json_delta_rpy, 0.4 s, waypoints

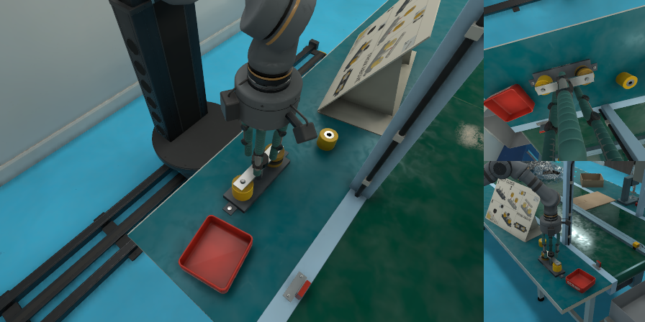R 559 -282 834, 0 0 -100, -48 88 0, 44. Camera 742 -566 1299, -36 45 -82, 77 64 1

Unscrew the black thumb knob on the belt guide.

{"arm": {"position": {"x": -0.1, "y": 0.5, "z": 0.0}, "rotation": {"roll": -0.4, "pitch": -0.2, "yaw": -50.3}}}
